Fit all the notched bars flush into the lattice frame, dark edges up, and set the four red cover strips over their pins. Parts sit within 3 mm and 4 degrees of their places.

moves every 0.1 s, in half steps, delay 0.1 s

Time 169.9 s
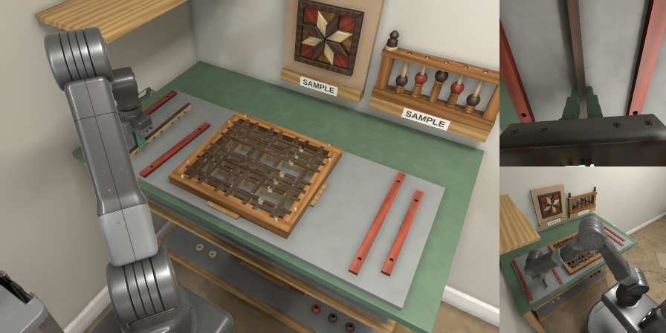C544 R414704485500600500585500448011e424588412

R573428457
R600444444
R612472436
R617490432498500499500
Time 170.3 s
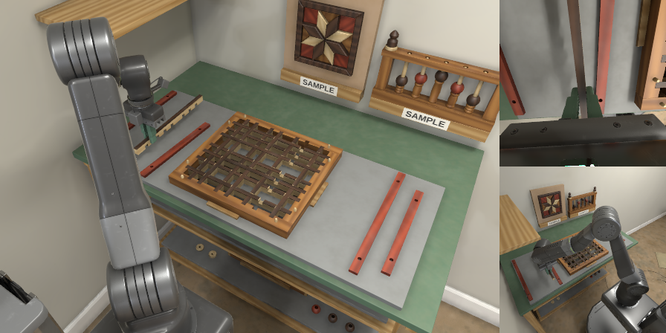C544 R428691477500600500585501448011e433578401

R617496432
R619498432
R619500432498502499500
R619500432
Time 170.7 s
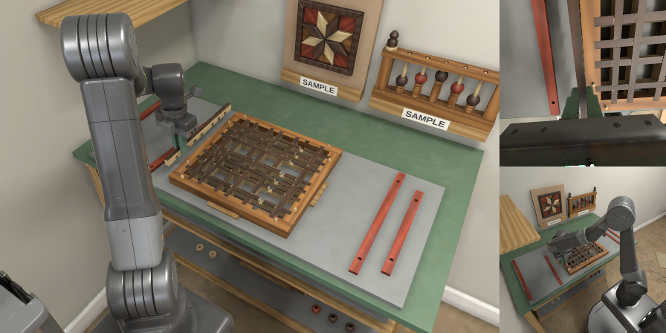C544 R453690463499600500585501448011e444572392

R619500434
R619498432
R619498432
R617498434
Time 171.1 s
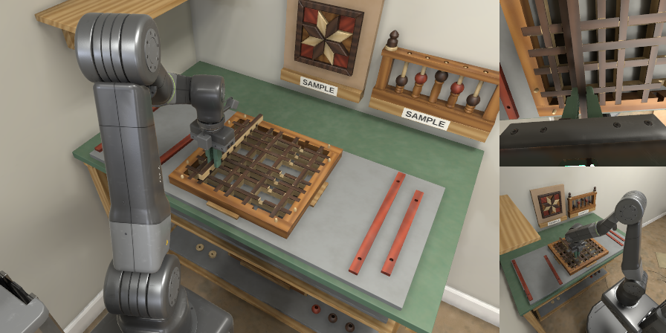C544 R478690448498600499585501447011e454570384

R616502436
R607510441498500499500
R590516449
R559518466
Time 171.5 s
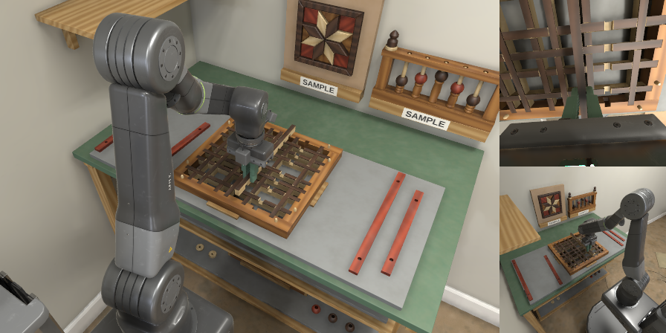C544 R502691435498600499585501447011e462569381

R532516481499500498500
R512508495
hold
hold
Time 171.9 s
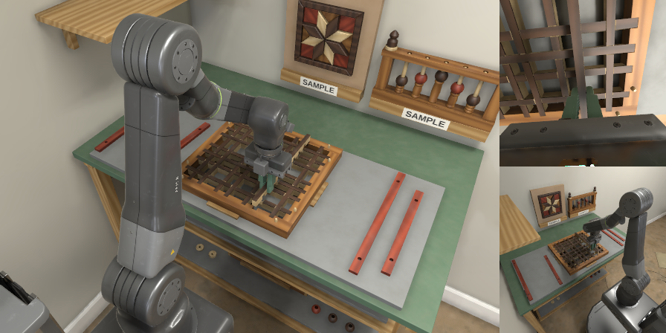C544 R510694430498600498585500447011e467570382

hold
hold
R498500499
hold
R498500499
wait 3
R498502499
R499508498
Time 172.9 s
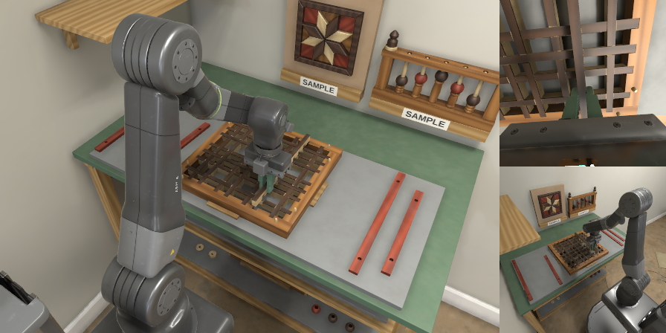C544 R510694430499600498585500447011e467570382

R501510498
R500510500
R501506502
R501504502
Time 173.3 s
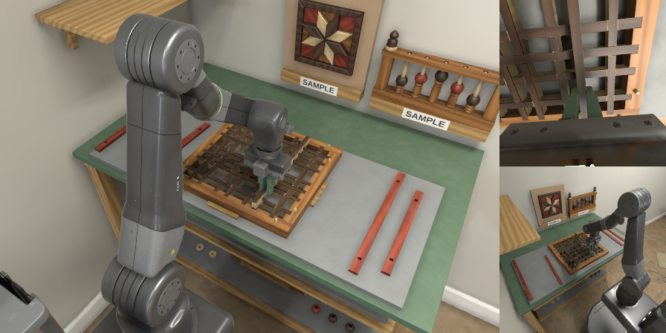C544 R510696430499600498585500447011e467571384

R501504502502500499500
R500508500
R500510500502500499500
R500512500502500499500
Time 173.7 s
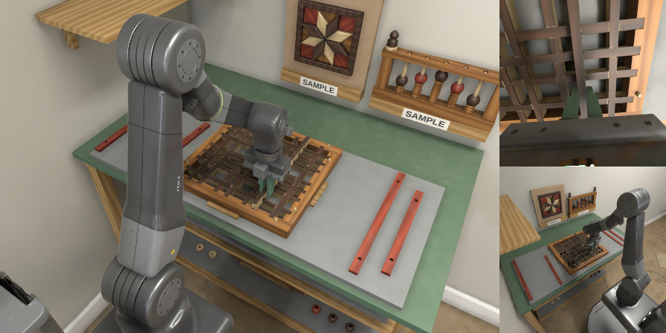C544 R510698430499600499585500447011e468571385

R500512500502500499500
R498512499
R499510498
R501510498498500501500
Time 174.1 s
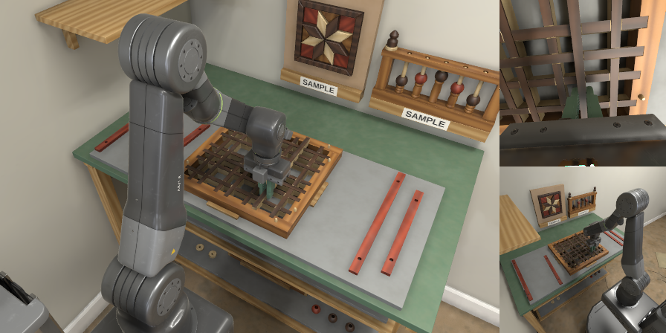C544 R510700430500600501585500447011e468572386

R501510498
R500510500
R498508499
hold
